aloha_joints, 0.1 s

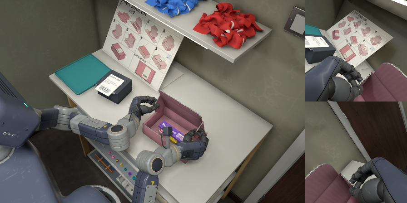R joints 55 19 -73 120 -27 -67 117, 546 -196 141, 86 36 -36, 39 -92 1, 1, tips 16 40 124, 24 57 126, 6 55 125, -10 42 56, -22 41 51. L joints 3 45 -72 100 -31 -103 150, 544 -3 141, 87 -34 -36, -37 -93 0, 0, tips 17 -40 124, 25 -57 126, 6 -55 125, -10 -43 56, -22 -42 51. Torso joints 463. Base. Camera 14 -400 925, 52 40 -76, 65 -76 4
[0.056, 0.791, -1.255, 1.738, -0.540, -1.800, 2.618, 0.00, 0.017, -0.040, 0.124, 0.025, -0.057, 0.126, 0.006, -0.055, 0.125, -0.010, -0.043, 0.056, -0.022, -0.042, 0.051, 0.955, 0.324, -1.281, 2.103, -0.478, -1.167, 2.038, 0.01, 0.016, 0.040, 0.124, 0.024, 0.057, 0.126, 0.006, 0.055, 0.125, -0.010, 0.042, 0.056, -0.022, 0.041, 0.051, 0.463, 0.000, 0.000, 0.000]

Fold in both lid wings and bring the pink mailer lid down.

[0.049, 0.736, -1.253, 1.742, -0.575, -1.769, 2.604, 0.00, 0.017, -0.055, 0.118, 0.022, -0.045, 0.122, 0.005, -0.048, 0.121, -0.010, -0.043, 0.056, -0.021, -0.042, 0.051, 1.044, 0.238, -1.349, 2.107, -0.488, -1.101, 1.980, 0.00, 0.017, 0.055, 0.118, 0.022, 0.046, 0.122, 0.006, 0.047, 0.121, -0.011, 0.042, 0.056, -0.021, 0.041, 0.051, 0.464, 0.000, 0.000, 0.000]
